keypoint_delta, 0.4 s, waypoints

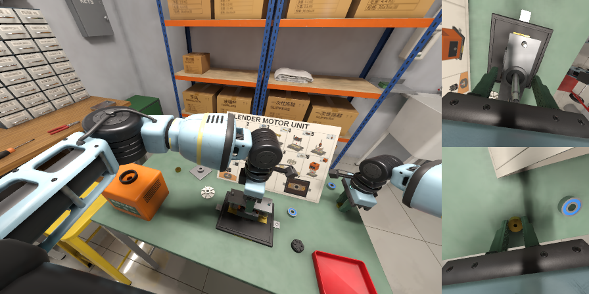R 458 527 286, -1 100 0, 30 0 95, 24. L 95 423 253, -1 100 0, -30 0 -95, 64. Base. Head 12 40. Camera 1345, 0 64 77, 100 0 0

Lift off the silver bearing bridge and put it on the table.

R500503499502499510496499491 L499504499513500540489499463 B500500500
